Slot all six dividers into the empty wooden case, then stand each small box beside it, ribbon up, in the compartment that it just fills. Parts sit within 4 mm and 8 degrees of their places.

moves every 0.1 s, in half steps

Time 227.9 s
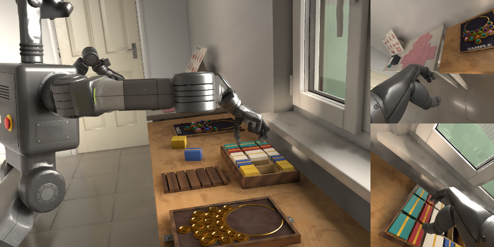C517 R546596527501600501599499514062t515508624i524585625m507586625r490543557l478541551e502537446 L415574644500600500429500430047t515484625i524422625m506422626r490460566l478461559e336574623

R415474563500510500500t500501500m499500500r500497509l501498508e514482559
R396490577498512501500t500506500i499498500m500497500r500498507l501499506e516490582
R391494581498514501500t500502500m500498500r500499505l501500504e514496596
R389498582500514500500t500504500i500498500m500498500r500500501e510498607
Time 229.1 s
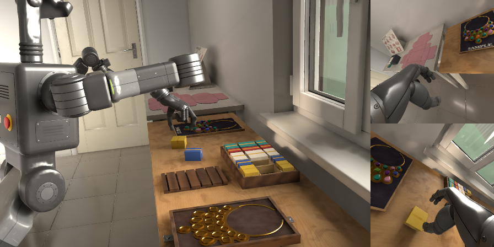C517 R488595571501600500599499490059t515510624i524584625m506583625r490541566l479539559e497532506 L414574645500600500429500430047t515484625i524422625m506422626r490460566l478461559e336574623

R479520515500502500500e484502529
R492518503
R497512500
hold
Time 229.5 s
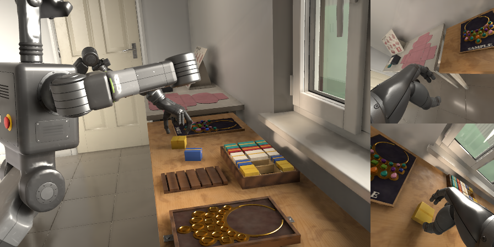C517 R484600574501600500599499488059t515510624i524584625m506583625r490541566l479539559e495533510 L414574645500600500429500430047t515484625i524422625m506422626r490460566l478461559e336574623

R500500497
hold
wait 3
R502498496
hold
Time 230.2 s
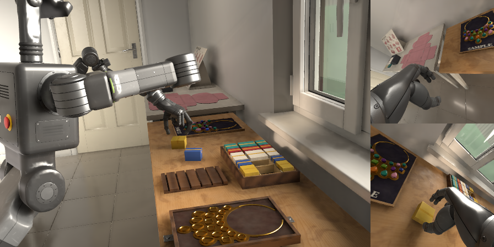C517 R484600574500600500599500488059t515510624i524584625m506583625r490541566l479539559e495533510 L414574645500600500429500430047t515484625i524422626m506422626r490460566l478461559e336574623

hold
hold
R502508496
R504518495
R502528496
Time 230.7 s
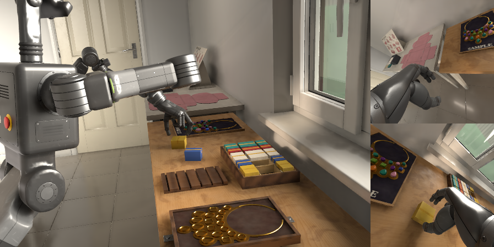C517 R484602574500600500599500488059t515510624i524584625m506583625r490541566l479539559e495534510 L414574645500600500429500430047t515484625i524422625m506422626r490460566l478461559e336574623

R500528497t500503500i500497500m500497500
R499524498t500505500i500495500m500495500
R499516498i500495500m500495500
R500508497t500504500i500495500m500495500
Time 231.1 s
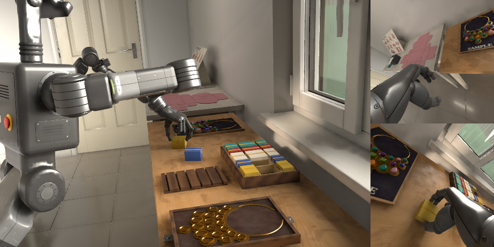C517 R484607574500600500599500488052t515513624i524580625m506580626r490541566l479539559e495538510 L414574645500600500429500430047t515484625i524422626m506422626r490460566l478461559e336574623

Rt500499500i500499500m500499500
Rt500504500i500498500m500498500r500500499
Rt501510499i499497500m500496499r500500497l500500497
hold
R499488498i499495499m500495499r500500497
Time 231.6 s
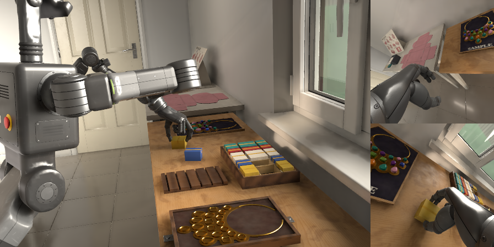C517 R484607574500600500599500488050t515514624i523579626m506579625r490541564l479539557e495538510 L414574645500600500429500430047t515484625i524422625m506422626r490460566l478461559e336574623

R499468498t500509499i500495499r500500497l501501498
R507440490500494500500l501501498e508462481
R520414473500486500500r500500497l501501498e519444456
R542420446501470502500r500500497l500500498e536446408
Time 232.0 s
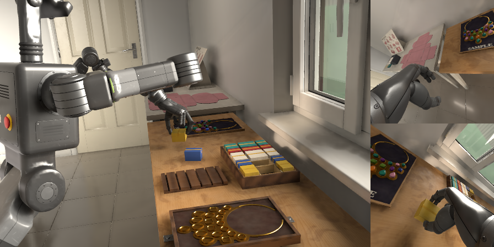C517 R486597572501600500600499493050t515514624i524578625m506579625r490541561l479540555e497531506 L414574645500600500429500430047t515484625i524422625m506422626r490460566l478461559e336574623

R567454416501450502500e547466358
R585484392500438500500r500501497l500500498
R589496382500432500500
R589498384500432500500
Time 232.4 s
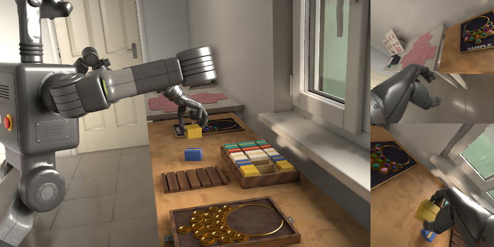C517 R501591553500600500595500533049t515514624i524578625m506579625r490541558l479540552e505527471 L415574644500600500429500430047t515484625i524422625m506422626r490460566l478461559e336574623

R587498386500434500500r500501499l500501499e474522300
R585498390500436500500e455524322
R577498398500440500500e447528355
R574498405499442498500r499501499l500501499e448528387
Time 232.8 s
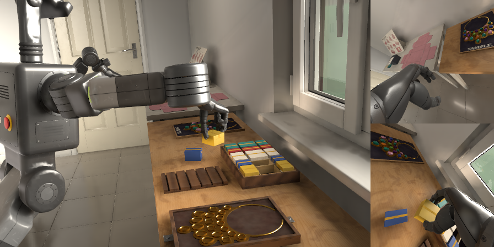C517 R518591530499600500571501571049t515514624i524578625m506579625r490542557l478541552e498533434 L414573644500600500429500430047t515484625i524422625m506422626r490460566l478461559e336574623

R570498410500446497500e454522417
R568498414502448499500
R567496416500448500500
R566498414499446498500
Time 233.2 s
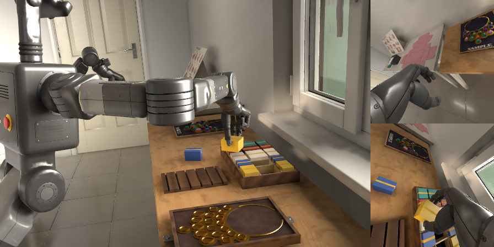C517 R531591515499600500545500589049t515514624i524578625m506579625r490543556l478542551e489536421 L415573644500600500429500430047t515484625i524422626m506422626r490460566l478461559e336574623

R564498415499446498500
R568500410500446500500
R569502409500444500500
R558506424502450499500
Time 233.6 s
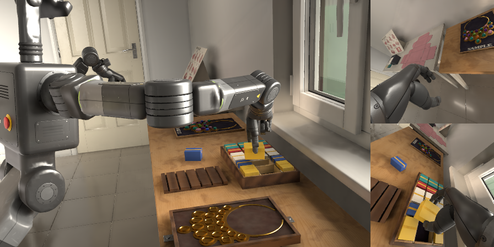C517 R547592494499600500504500600049t515514624i524578625m506579625r490543556l478542551e490537421 L415574644500600500429500430047t515484625i524422625m506422626r490460566l478461559e336574622

R542512446500462497500
R525516469499480498500
R508518487499492498500
R496514498
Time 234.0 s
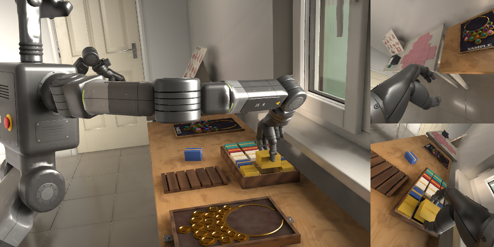C517 R553595486500600500487500599049t515514624i524578625m506579625r490543556l478542551e493537426 L415574644500600500429500430047t515484625i524422626m506422626r490460566l478461559e336574622

R497510500
R497504500
R498502501
hold
